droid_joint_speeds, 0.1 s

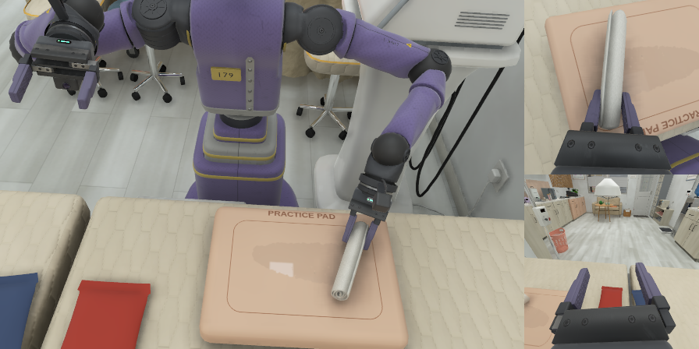R joints 75 71 -24 137 42 -69 -135, 442 -212 1002, 99 9 -7, 10 -98 14, 68. L joints 43 79 -45 116 -118 40 19, 433 249 688, 62 -25 -75, -37 -93 0, 28. Torso joints 135. Camera 839 58 1337, -65 1 -76, -4 100 4

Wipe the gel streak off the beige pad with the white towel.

[-0.01, 0.02, 0.01, 0.00, 0.01, 0.02, 0.00, 0.00, 0.01, -0.05, 0.01, 0.07, -0.12, 0.08, 0.12, 0.74, 0.000]
